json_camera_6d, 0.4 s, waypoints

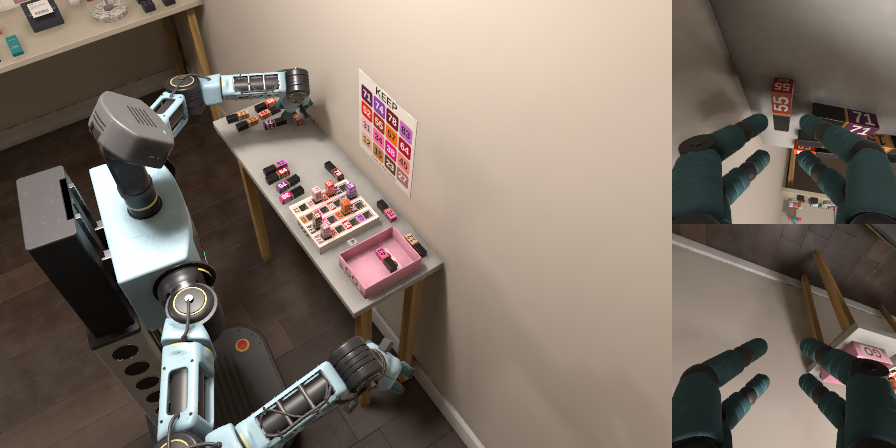R 101 278 1106, 32 25 91, -80 -45 40, 27, tips 19 -22 131, 19 21 131, -19 21 131, -19 -21 131. L -135 -365 1793, -13 10 99, -85 49 -16, 26, tips 19 21 131, 19 -21 131, -19 -21 131, -19 21 131. Base. Camera 1228, -4 -62 -78
{"right": {"position": [0.101, 0.278, 1.106], "rotation": [-0.513, 0.857, -0.058, -0.798, -0.451, 0.400], "gripper": 0.027, "thumb": [0.019, -0.022, 0.131], "index": [0.019, 0.021, 0.131], "middle": [-0.019, 0.021, 0.131], "ring": [-0.019, -0.021, 0.131]}, "left": {"position": [-0.135, -0.365, 1.793], "rotation": [0.502, 0.864, -0.026, -0.855, 0.492, -0.164], "gripper": 0.026, "thumb": [0.019, 0.021, 0.131], "index": [0.019, -0.021, 0.131], "middle": [-0.019, -0.021, 0.131], "ring": [-0.019, 0.021, 0.131]}, "base": [0.000, 0.000, 0.000]}

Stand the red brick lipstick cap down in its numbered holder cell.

{"right": {"position": [0.101, 0.278, 1.106], "rotation": [-0.513, 0.856, -0.058, -0.798, -0.451, 0.399], "gripper": 0.027, "thumb": [0.019, -0.022, 0.131], "index": [0.019, 0.021, 0.131], "middle": [-0.019, 0.021, 0.131], "ring": [-0.019, -0.021, 0.131]}, "left": {"position": [-0.129, -0.346, 1.819], "rotation": [0.460, 0.887, -0.041, -0.880, 0.450, -0.154], "gripper": 0.026, "thumb": [0.019, 0.021, 0.131], "index": [0.019, -0.022, 0.131], "middle": [-0.019, -0.021, 0.131], "ring": [-0.019, 0.020, 0.131]}, "base": [0.000, 0.000, 0.000]}
